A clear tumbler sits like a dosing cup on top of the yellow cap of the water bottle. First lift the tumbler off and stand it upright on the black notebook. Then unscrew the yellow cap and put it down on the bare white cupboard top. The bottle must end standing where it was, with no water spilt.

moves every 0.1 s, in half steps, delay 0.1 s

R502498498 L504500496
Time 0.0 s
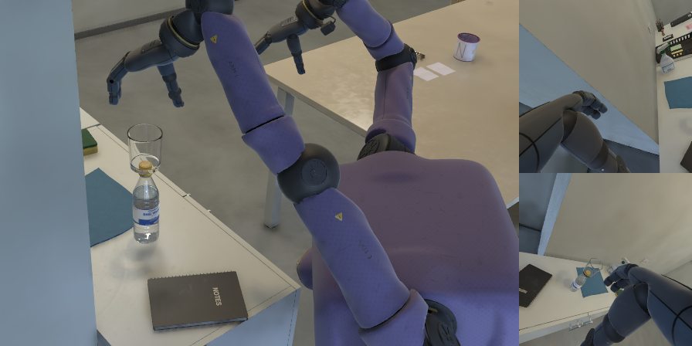C534 R524663592501600499400501505083t517489604i526592607m507592607e596668621 L467637500501600500600499495083t517511604i526408607m507408607e532640458

Rt500498499i500502499m500502499
Rt500492497i500508496m500508496
Rt499486492i500515491m500513492
R502496496t500484488i500517488m500515489
Rt499487489i500514489m500512491
Ri500508493m500508493
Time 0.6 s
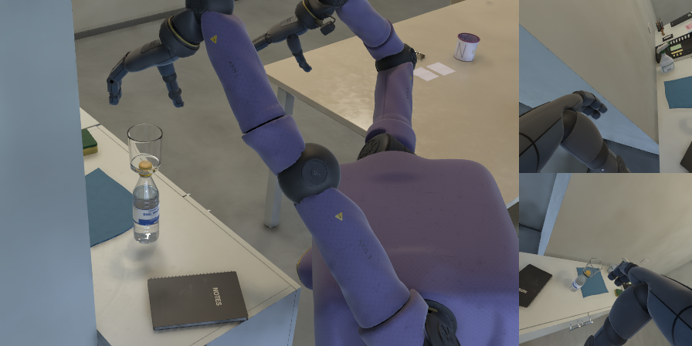C534 R524663592501600499400501505083t516474595i526607597m507607597e596668621 L467637500501600500600499495083t517511604i526408607m507408607e532640458

Rt501497497
hold
hold
R496500498500498500500
R486504495500496500500i500499501m500499501
R468508494500492500500t500506506i500488509m500488509
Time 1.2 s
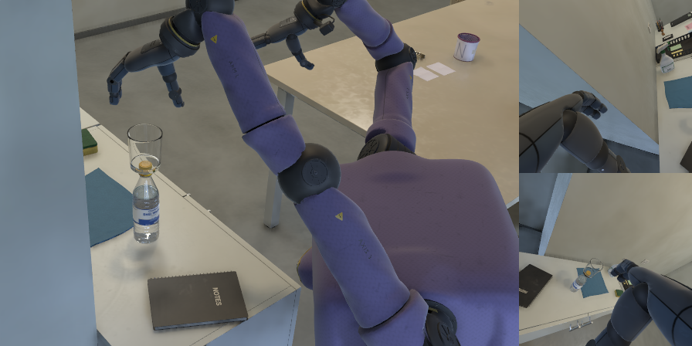C534 R522664591501600499400501504083t517469591i526613592m507613592e596667621 L467637500501600499600499495083t517511604i526408607m507408607e532640458

R452514492502488500500t500509508i500494505m500495505
R435520489502484502500t500508506i500495502m500498501
R419526488500480502500t500500499i500495503m500495503
R411528489500476500500t500502501i500496503m500496503
R409530489502476502500t499500500
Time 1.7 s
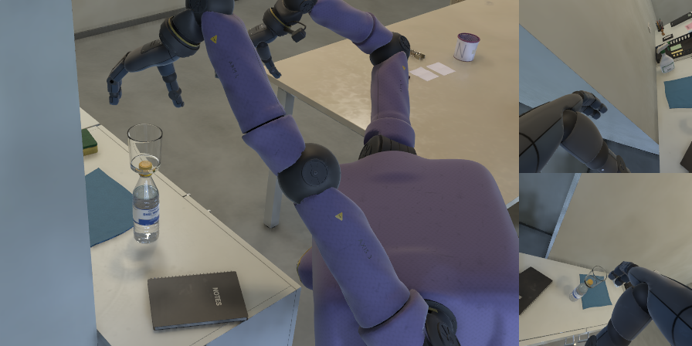C534 R506670589501600499401501490083t517476596i526604599m507604599e591661619 L467637500501600499600499495083t517511604i526408607m507408607e532640458

R409530487502478502500i500498502m500498502
R409530487500478502500t500502501
R409532487500478502500t500505503i500497501
R409534487500480502500t500515506i500487503m500493502
R411534487500482502500t500500501i500501500m500501500
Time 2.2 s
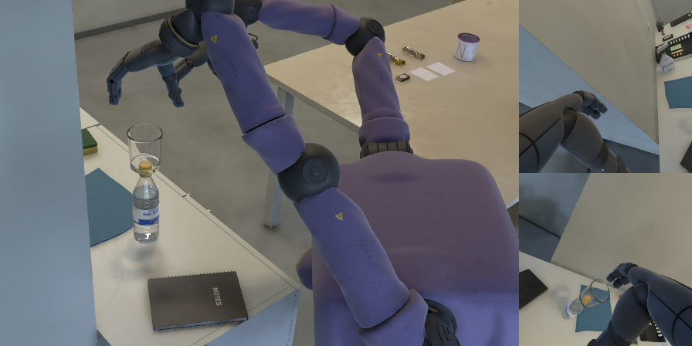C534 R477680586501600500405501467083t517483600i526598602m507598602e570651613 L467637500501600499600499495083t517511604i526408607m507408607e532640458

R411534489500484502500t500497499i500503499m500503499
R419530490500486502500
R433526489500488502500
R451520490500492502500
R468512494500494502500
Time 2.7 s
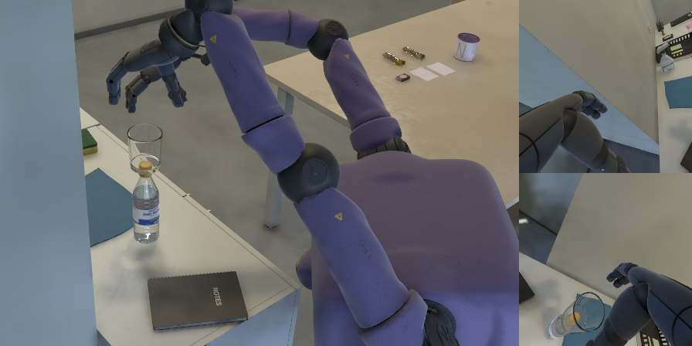C534 R458689584500600500410500456083t517480600i526601601m507601601e553651607 L467637500501600499600499495083t517511604i526408607m507408607e532640458

R484504497
R496500498
hold
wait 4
R504494496
R506492496
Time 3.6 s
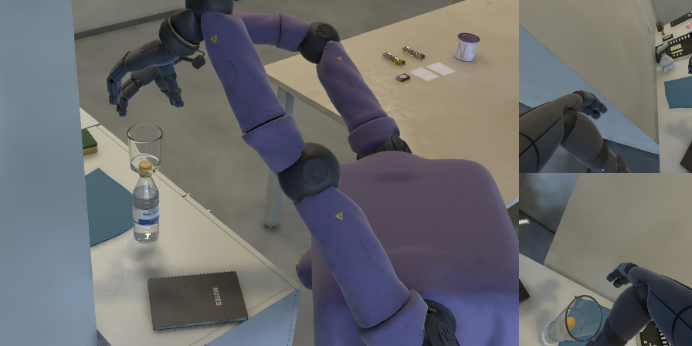C534 R454690584500600500411500455083t517480600i526601601m507601601e548653605 L467637500501600499600499495083t517511604i526408607m507408607e532640458

hold
hold
hold
R498510498
R496526496
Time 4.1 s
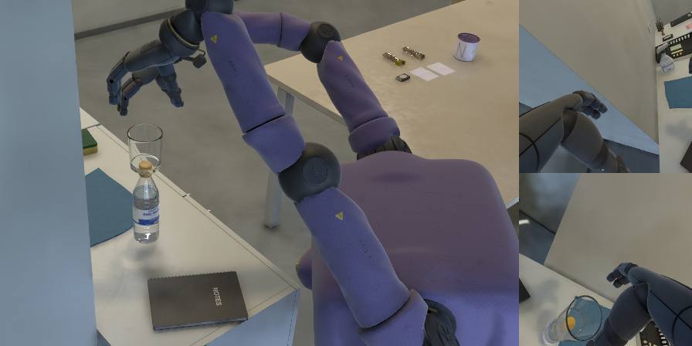C534 R454690584500600500411499455083t517480600i526601601m507601601e548652605 L467637500501600500600499495083t517511604i526408607m507408607e532640458

R496546496
R494560498
R496566498
R498560496t500505503i500495503m500495503
R500544496t500506503
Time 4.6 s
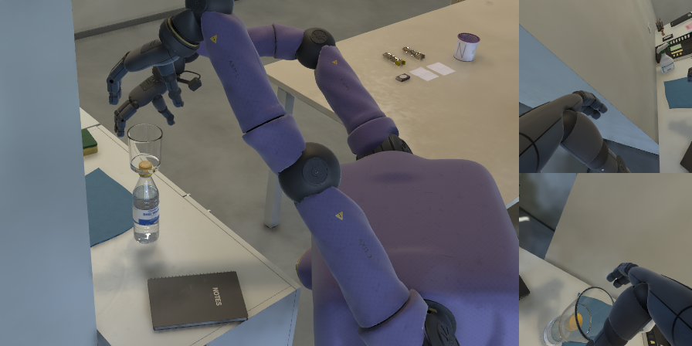C534 R453705583500600500411500455083t517480600i526601601m507601601e546657607 L467637500501600499600499495083t517511604i526408607m507408607e532640458

R502528498i500495503m500495503
R504512498t500507503i500495503m500495503
Rt500505502i500495502m500495502
Rt500505502i500495502m500495502
R502496496t500499500i500495501m500495501
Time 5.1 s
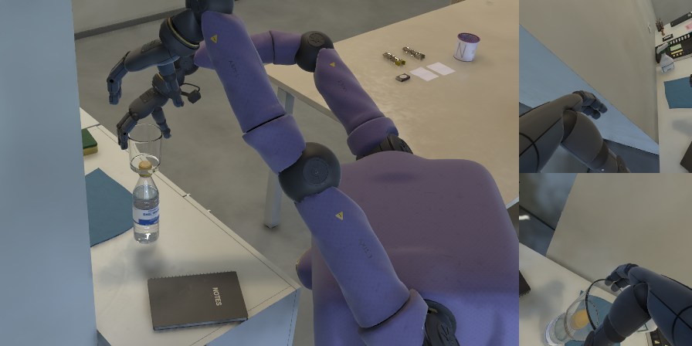C534 R453711583500600500411500455083t517489604i526592606m507592606e546659608 L467637500501600499600499495083t517511604i526408607m507408607e532640458

Ri500494500m500494500
Ri500495500m500495500
Ri500495500m500495500
Ri500494500m500499500
hold
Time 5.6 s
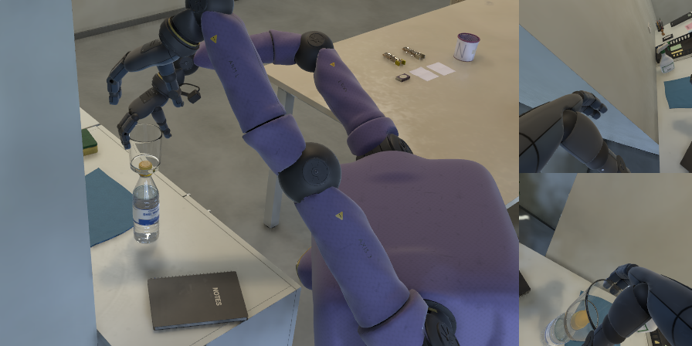C534 R452711583500600500411500455083t516487603i526586606m507586606e546659608 L467637500501600499600499495083t517511604i526408607m507408607e532640458

Ri500494500
hold
hold
R502490498
R504482496t500507502i500496500m500498500
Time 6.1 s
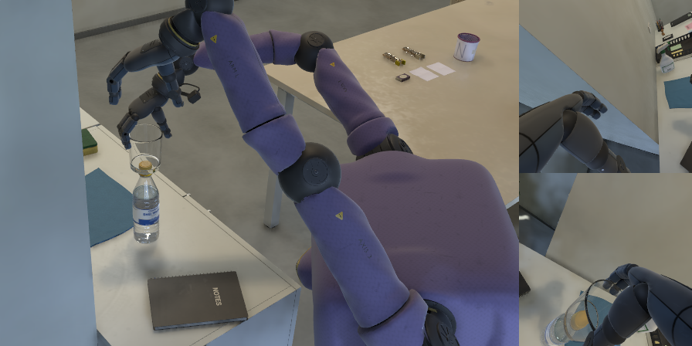C534 R452711583500600500411500455083t517486603i526584606m507584606e546659608 L467637500501600499600499495083t517511604i526408607m507408607e532640458

R511472487502496500500t500518505i500488501m500493501
R520470477502492500500t501527505i500481500m500490501
R533472460500486500500t501528503i500480498m500489500
R546476445500478500500t500529503i500477497m500486499
R557488432500472500500
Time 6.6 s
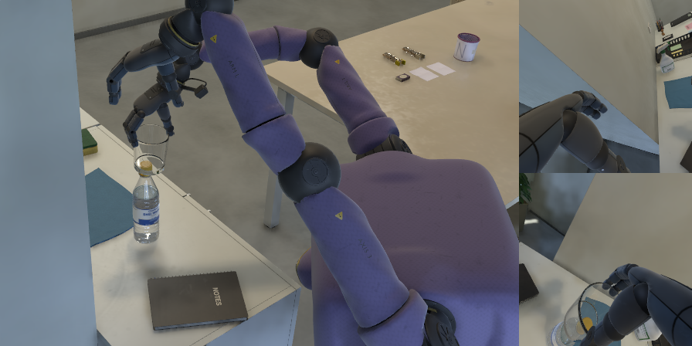C534 R459705576500600500416500446073t517493605i526582607m507582607e550657608 L467637500501600499600499495083t517511604i526408607m507408607e532640458

R566506423500468500500
R566526423500466500500
R562540426500464500500
R559554430500464500500
R557564432500466500500
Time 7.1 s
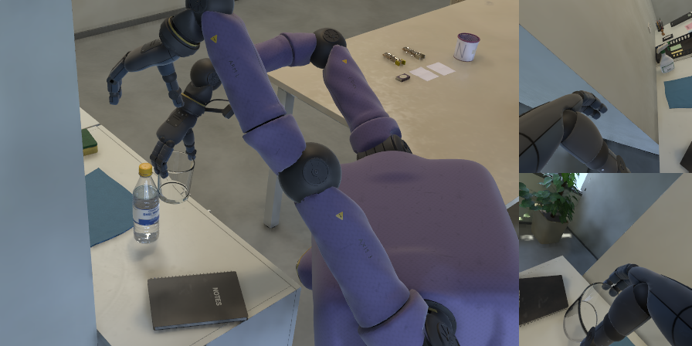C534 R476714556499600500438500422073t517493605i526581607m507581607e553660612 L467637500501600499600499495083t517511604i526408607m507408607e532640458

R557568432500466498500
R557568432500464498500
R557568434500466500500
R555568438500468500500
R546574447500472500500
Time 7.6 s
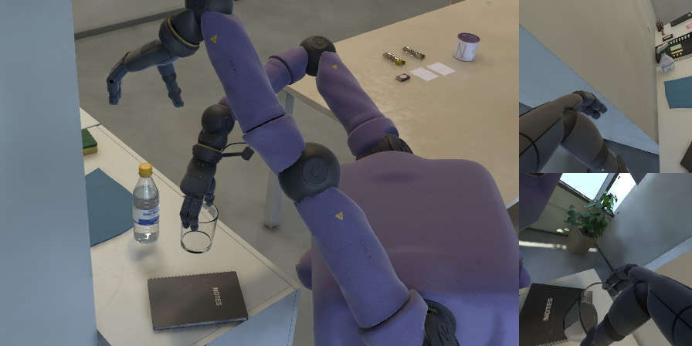C534 R489732540500600500462500407073t517493605i526581607m507581607e548663611 L467637500501600499600499495083t517511604i526408607m507408607e532640458

R535578457500478500500e455522479
R524576472500486500500e457524481
R515568483500492500500e465526483
R509550493500496500500t500527503e475524490
R504532496e484518493
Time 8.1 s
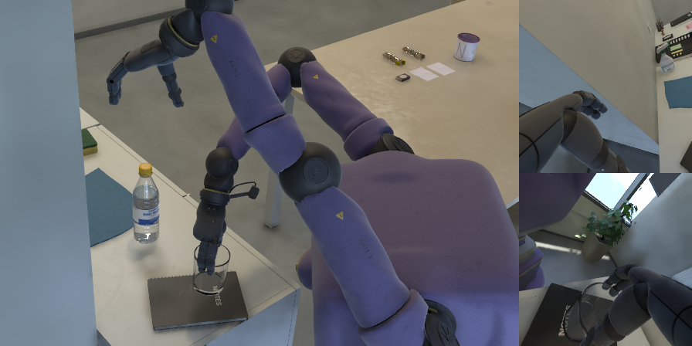C534 R497753532500600500477500403073t517492605i526581607m507581607e537670606 L467637500501600499600499495083t517511604i526408607m507408607e532640458

R502514498e490510497
Re496506500
hold
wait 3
R500496498
hold
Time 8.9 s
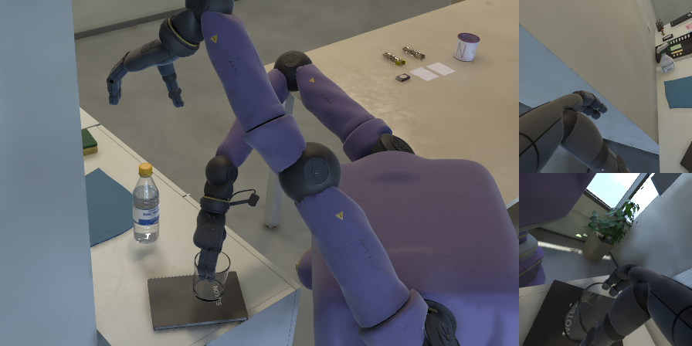C534 R497756532500600500477500403073t517492605i526581607m507581607e536671606 L467637500501600499600499495083t517511604i526408607m507408607e532640458

hold
hold
R502500496
R502506498
R502516498
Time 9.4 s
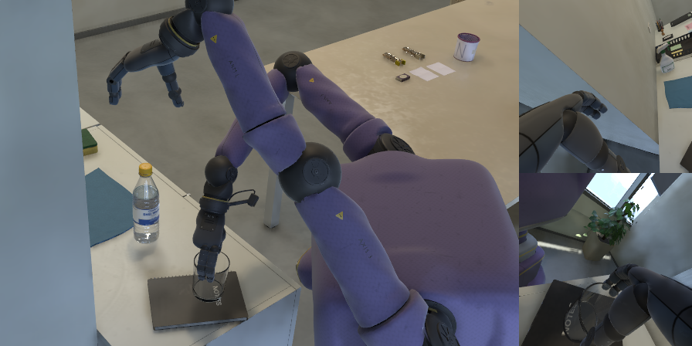C534 R496756532500600500477500403073t517492605i526581607m507581607e535671605 L467637500501600499600499495083t517511604i526408607m507408607e532640458

R502522498
R502520498
R506520500t501520503i500483499m500490500
Rt501507502i500495500m500497500
R508518503t502499500i500501500m500501500
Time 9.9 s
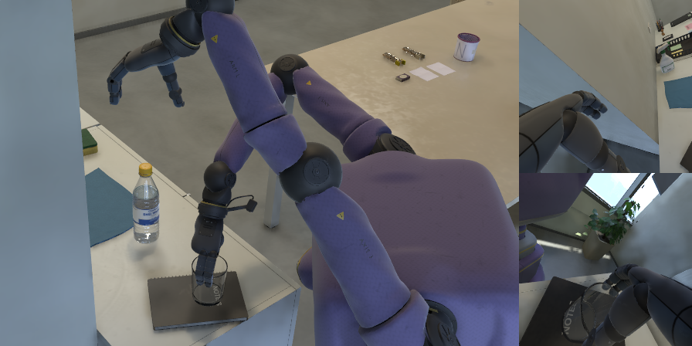C534 R495759532499600500477500403074t514492605i526581607m507581607e534673604 L467637499501600500600499495083t517511604i526408607m507408607e532640458

Rt502497499i500503500m500503500
Rt502496498i500505500m500505500 L504498496
Rt502490494i500518496m500518496
Rt502487491i500515496m500519494
Rt501493496i500510497m500512496
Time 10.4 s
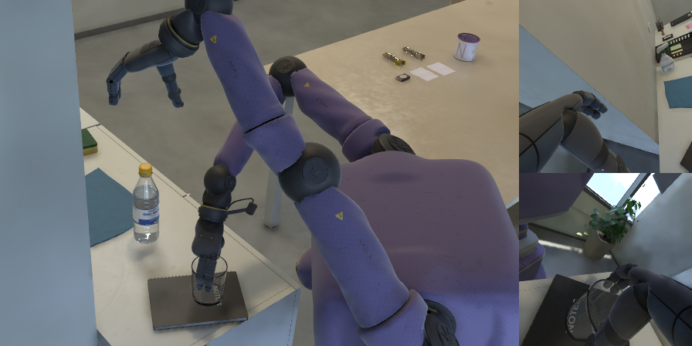C534 R496762532500600500477500403083t516485602i526590606m507590606e533674604 L467637500501600499600499495083t517511604i526408607m507408607e532640458

Rt502502501i500501499m500502499
Rt499505503m500499500
Rt500503502
Rt500502501m500499500
hold
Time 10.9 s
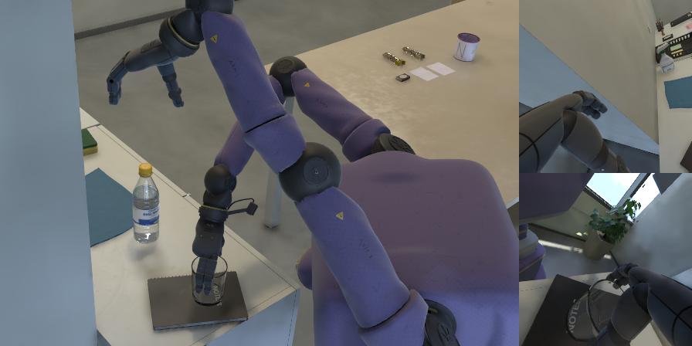C534 R496762532500600500477500403083t517481600i526599603m507599603e533674605 L467637500501600499600499495083t517511604i526408607m507408607e532640458

R502494498t500501500
R502484498
R502472498
R500454500500502500500
R498440504500506500500t500503502i500494503m500494503
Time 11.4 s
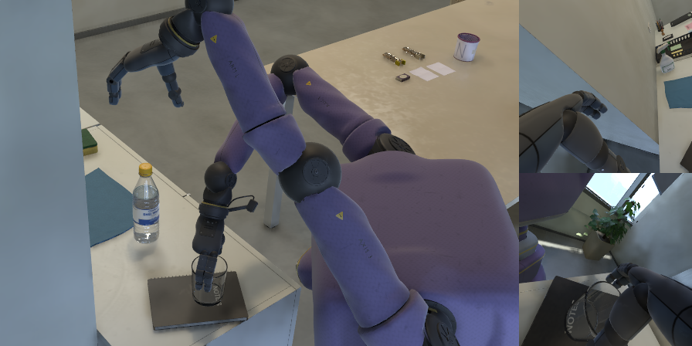C534 R496759532500600500477500403083t517483600i526599603m507599603e534673605 L467637500501600499600499495083t517511604i526408607m507408607e532640458

R491434511500514500500t500510505i500488504m500488504e527466508
R485438519500520500500i500488503m500488503
R478448526500528500500t500508503i500490501m500490501
R473460534500534500500t500509502i500487501m500487501
R469464536500536502500i500487501m500487501
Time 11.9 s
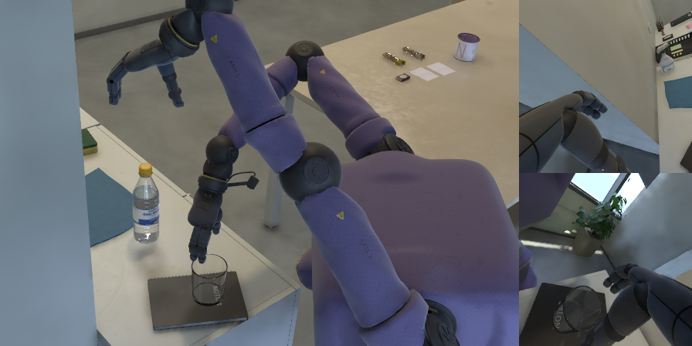C534 R491743538500600500459500409077t517493605i526585606m507585606e544663608 L467637500501600499600499495083t517511604i526408607m507408607e532640458

R467464536500536502500i500495500m500495500
R467466536500538500500t500510500i500496500m500496500
R469466538500538500500t500504500m500499499e513460485
R469466538500536500500t500515500i500488498m500494499
R469464538500536500500t500503500i500498500m500498500
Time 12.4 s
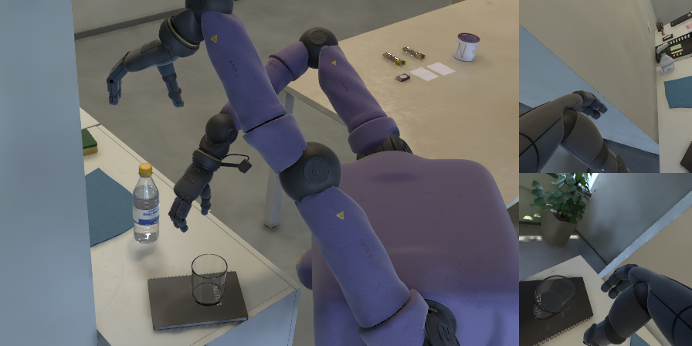C534 R482734549500600500430500428055t517504606i526574607m507574607e549653606 L467637500501600499600499495083t517511604i526408607m507408607e532640458

R469466538502538500500t500502499
R469466536502538500500e503470480
R469468536500538502500e505486490
R469472538500538502500e502496496 Le492506497
R469474536500538500500e496500498
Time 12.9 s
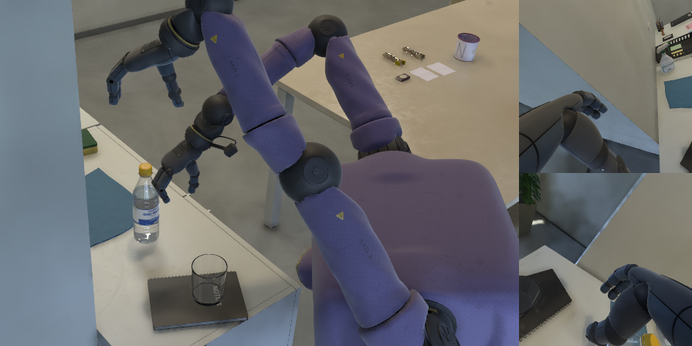C534 R474727558500600500411500454050t517508605i526573607m507573607e551647603 L467637499501600500600499495083t517511604i526408607m507408607e532640458

R469478534500536500500e494504500
R471482534502538500500e490508501
R471484534502538502500e488514503
R471484534500538502500e486518505
R471486534500538500500e484518503
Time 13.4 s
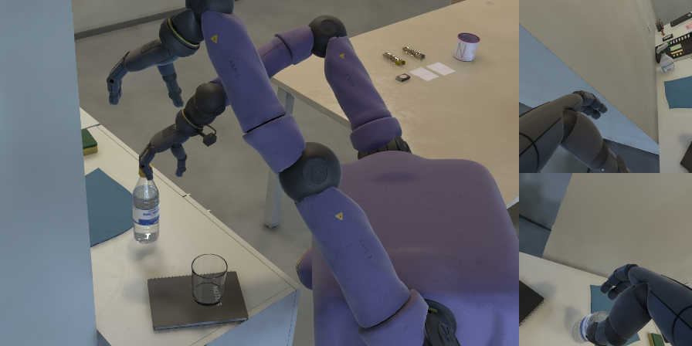C534 R465722568500600500401500487050t517507605i526573607m507573607e551648603 L467637500501600499600499495083t517511604i526408607m507408607e532640458

R471488536500538500500e479510492 Le492506497
R469490538500536502500e477508490
R471494536500532502500e476514494
R474496530500526500500e475514492
R480500525502520500500e479512492
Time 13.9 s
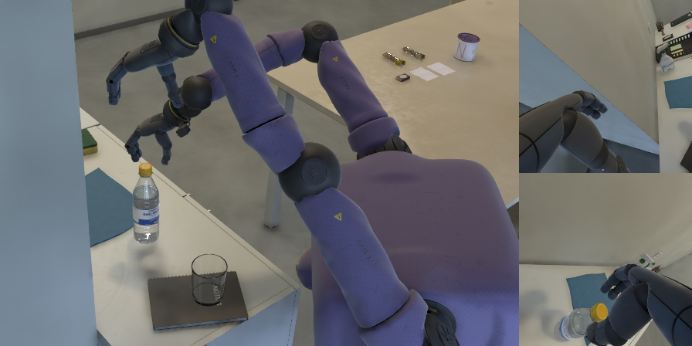C534 R456720579500600500402500521050t517507605i526573607m507573607e546652603 L467637499501600500600499495083t517511604i526408607m507408607e532640458

R487500515502512500500e484512497 Le490506497
R496498506500506500500
hold
hold
hold
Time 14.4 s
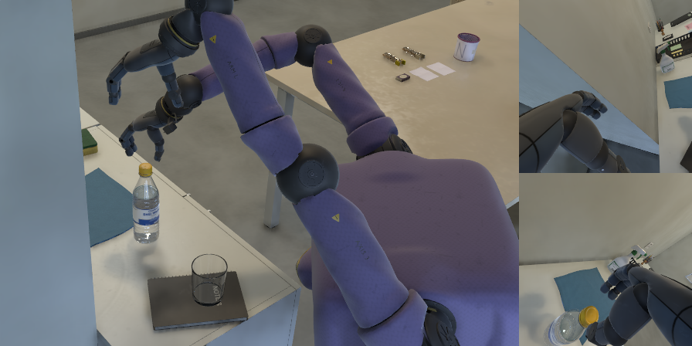C534 R452721583500600500405500531050t517507605i526573607m507573607e543654602 L467637500501600499600499495083t517511604i526408607m507408607e532640458

R502498498
hold
hold
R504498498
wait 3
R502506498
R502518498
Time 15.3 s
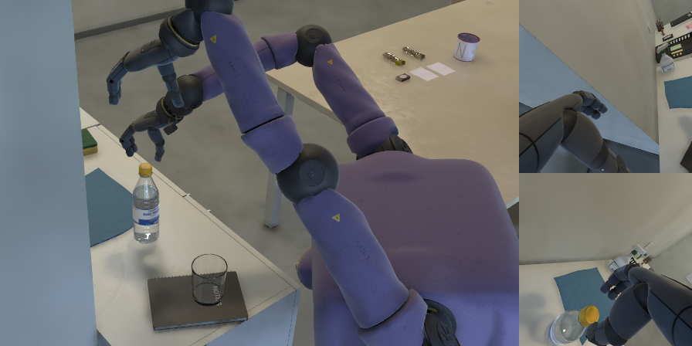C534 R452721583500600500405500531050t517507605i526573607m507573607e544654603 L467637500501600499600499495083t517511604i526408607m507408607e532640458

R502532498
R502536498t500506501i500495500m500495500
R504530498
R504520498t500505500i500495500m500495500
R502508498t500503500i500495500m500495500
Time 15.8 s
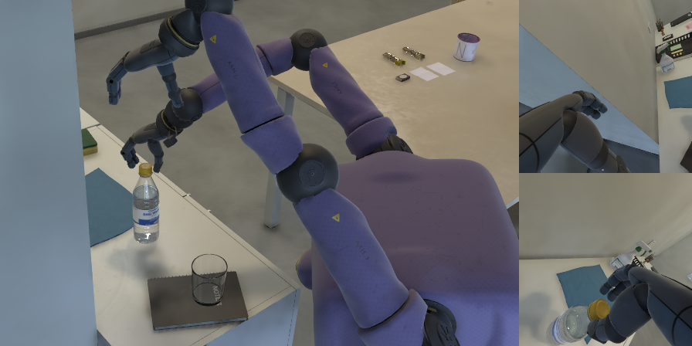C534 R453730583500600500405500531041t517512606i526569607m507569607e541656603 L467637500501600499600499495083t517511604i526408607m507408607e532640458

Rt499504500i500495500m500495500
Ri500495500m500495500
Rt500504500i500494500m500494500
Rt500505500i500494500m500494500
Rt500505500i500494500m500497500
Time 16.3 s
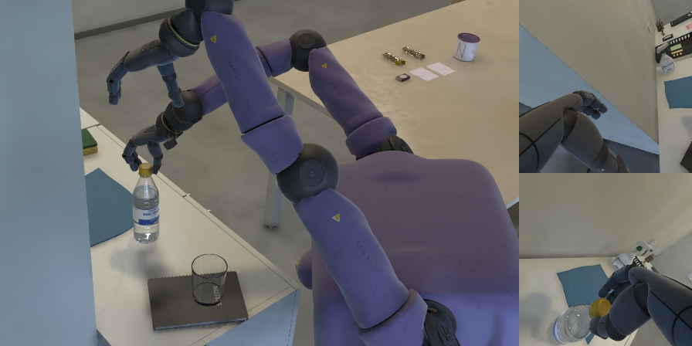C534 R453731583500600500405500531029t517517606i526561607m507561607e541657603 L467637500501600499600499495083t517511604i526408607m507408607e532640458

Rt500500499i500494500m500501500
Ri500494499
Ri500493499
Rt500501500
Rt500501500
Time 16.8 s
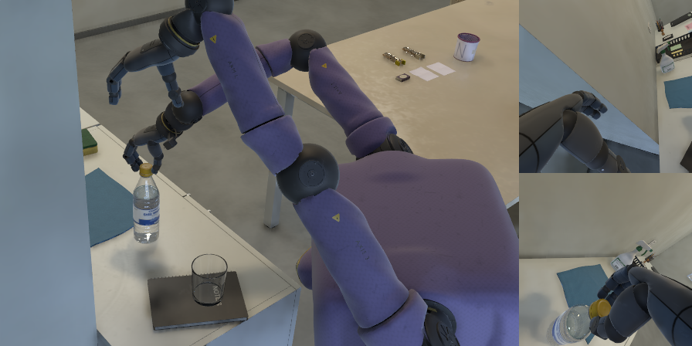C534 R453731583500600500405500531027t517516605i526559607m507559607e541657603 L467637500501600499600499495083t517511604i526408607m507408607e532640458

hold
hold
Ri500498499m500500499
Rt501515497i500490496m500494498
Rt502528492i500481492m500489496
R504494498t504537486i500475488m500486495
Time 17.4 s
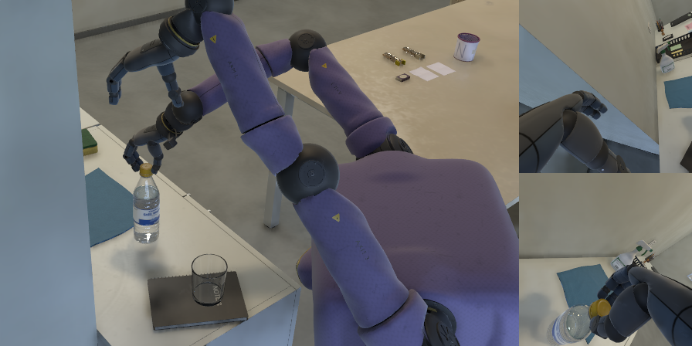C534 R453731583500600500405500531024t517518605i526557606m507557606e541657603 L467637500501600499600499495083t517511604i526408607m507408607e532640458

Rt503535486
Rt501530490i500480491m500488496
Rt500525492i500483493m500490497
Ri500482492
R502490496t500526492 L504506498504500500500
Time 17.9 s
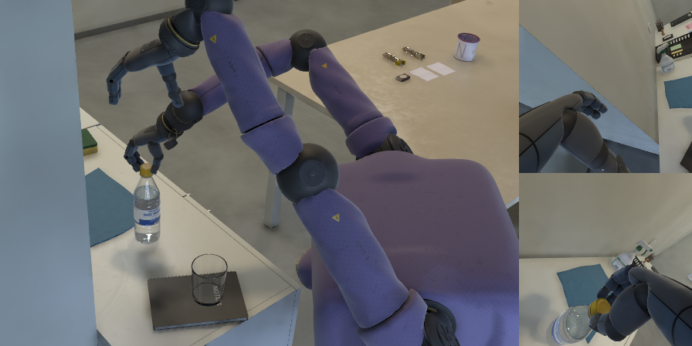C534 R453731583500600500405500531023t518518606i526556607m507556607e541657603 L467637500501600499600499495083t517511604i526408607m507408607e532640458

R502488496 L504516502506502498500e440540469
R500486496 L502530502508502499500e438542467
R507480492 L503542508512504497500e440552465
R513476491t500528491i500481491 L505558516516506495500e437562463
R519472483500504502500t501531489i500479490m500488496 L502574522521508494500e439572453
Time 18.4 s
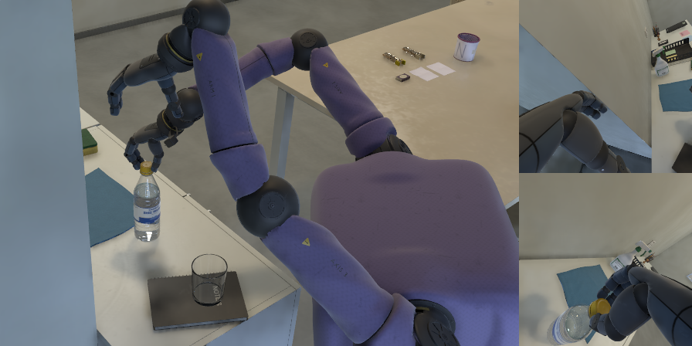C534 R454728582500600500405500531023t518518606i526556607m507556607e543655603 L466646503503600509600498492083t517511604i526408607m507408607e514654448

R526472476500510500500t501534487i500477488m500487495 L502592528527510492500e439580451
R532478468500516500500t501535485i500476487m500486494e504488494 L502602532531510492500e446586446
R537482463500522500500e500498498 L501602534531512492500e458580445
R541492463500528500500e494506498 L499604534529512492500e469580454
R539490461500534502500e489500491 L501600534529510492500e477588464
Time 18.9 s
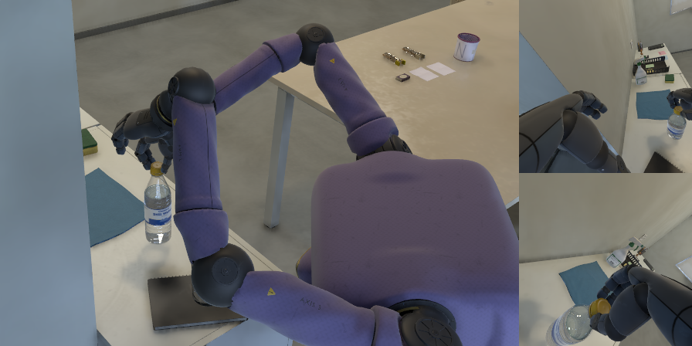C534 R461724575500600500410500544022t518519605i526556607m507556607e545653603 L466671512511594531598494482083t517511604i526408607m507408607e503672436

R543496461500536500500e481500485 L502604532531510492500e482602475
R543500459500534500500e477506486 L498602532531510492500
R541504461500530500500e475514490 L499604534529512492500
R539510465500524500500e475516490 L499604534529512492500
R532514472500518500500e477512488 L499604534531510492500
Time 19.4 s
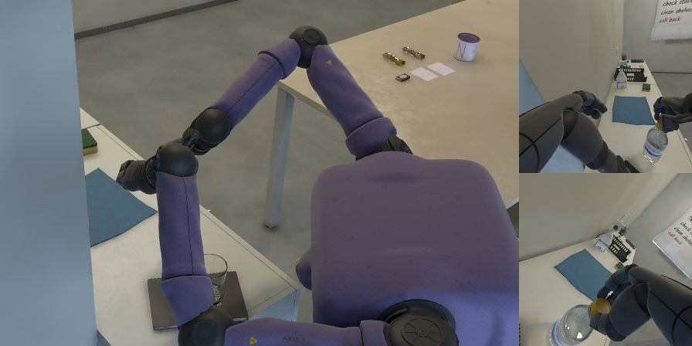C534 R473726565500600500429500571022t518519605i526556607m507556607e540655601 L466702524524580556595493469083t517511604i526408607m507408607e500704428

R524516478500512500500 L500604532531510492500
R515514485 L499604534529510492500
R507510492 L499604534529510494500
R502504496 L499606536529510494500
R502502498 L499606534529508492500e535560521
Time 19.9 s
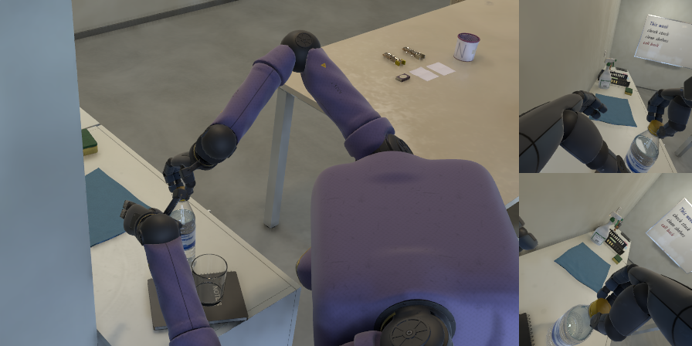C534 R476730562500600500433500575022t518519605i526556607m507556607e537656599 L466728533534562571591496460083t517511604i526408607m507408607e506724429

L500594532527508492500e525536520
L500580526524506496500e516520521
L501560518518504497500e510510523
L501538512510504497500e506502523
L505518510506502498500e503498518
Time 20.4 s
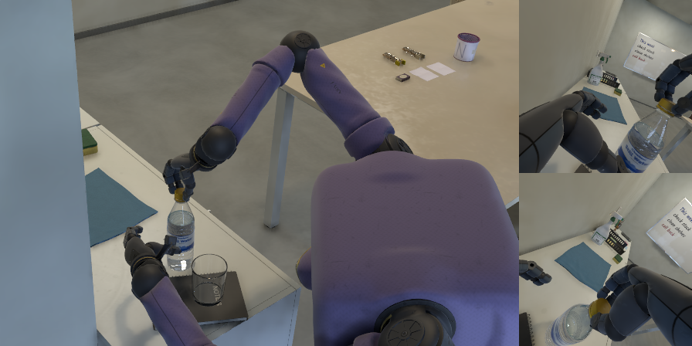C534 R476731562500600500433500574022t518519605i526556607m507556607e537656599 L465750541542544580589500454083t517511604i526408607m507408607e512734434

L511504517e499494516
L518500527e496486522
L525502540t500499501i500502500m500502500e496480530
L530504548t500495502i500503501e497476536
Rt500535486i500475487m500486495 L532504551t500499500i500501500e499476540
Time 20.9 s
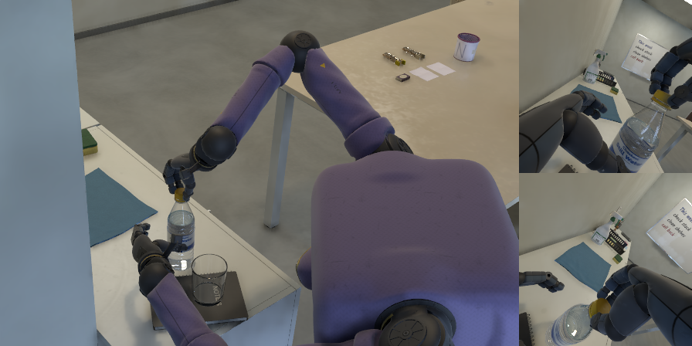C534 R476731562500600500433500574022t518519605i526556607m507556607e537656599 L469753549543542580588500453083t517510604i526409607m507409607e512731439

L530502548e503478542
L529500544e507482543
L525500538t500501500e509486541
L524500534t500496501i500503500m500503500e511490537
L518498525t500484501i500512500m500512500e512496531
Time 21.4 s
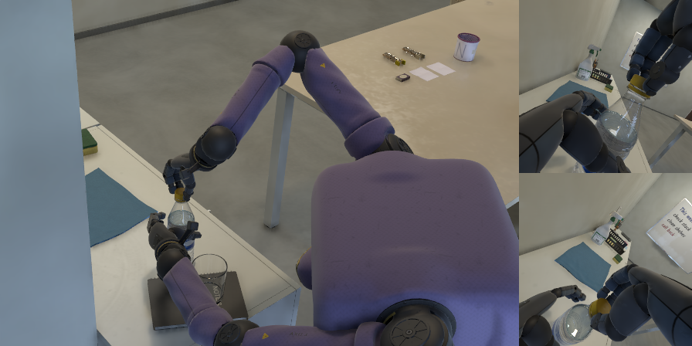C534 R476731562500600500433500574022t517519605i526556607m507557607e537656599 L476754562543542580588500453083t517510605i526410607m507410607e513726450

L513496515t500485501i500512500e510500521
L510496505t500489500i500511500m500511500
L506494500t500504500i500512500m500512500
Li500512500m500504500
Li500512500m500497500
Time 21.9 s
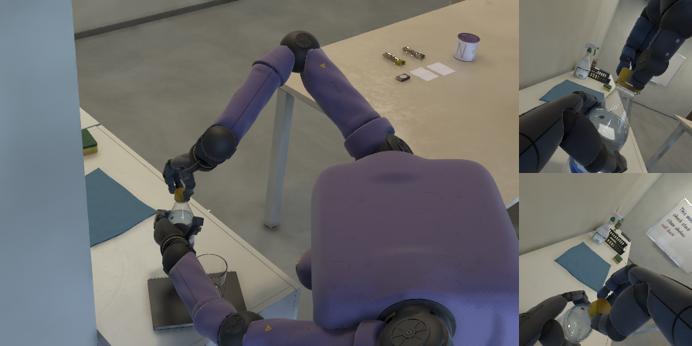C534 R476731562500600500433500574022t517519605i526556607m507557607e537656599 L478755566542542580588500453058t517499606i526426607m507426607e515725454

Li500512500
Li500505499
hold
Lt500500499i500505499
Lt500501500
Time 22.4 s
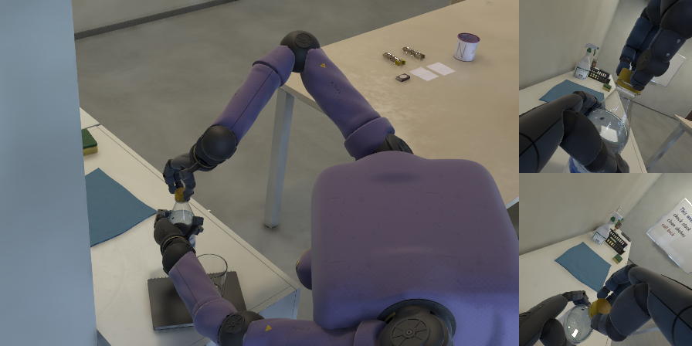C534 R476731562500600500433500574022t517519605i526556607m507557607e537656599 L478755566543542580588500453061t517503606i526426607m507426607e515725454

Li500505500
Lt500495501i500503500m500502500
Lt501479501i500513498m500507499
Lt502465498i500522495m500513498
Lt502462495i500526493m500515497
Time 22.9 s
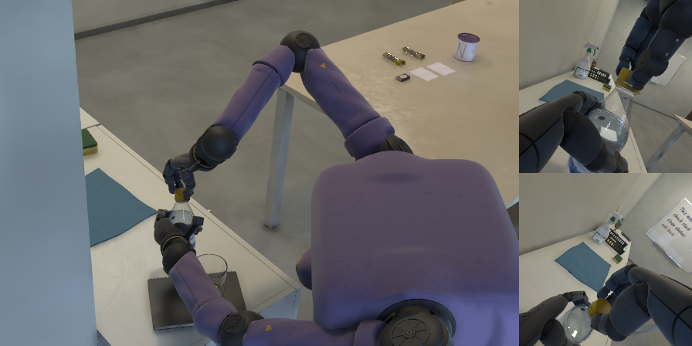C534 R476731562500600500433500575022t517519605i526557607m507557607e537656599 L478755566543542580588500453055t517498606i526428607m507428607e515725454

Li500526492m500515497
Lt502465493i500527491m500517496
Li500527491
hold
R504496496500496500500
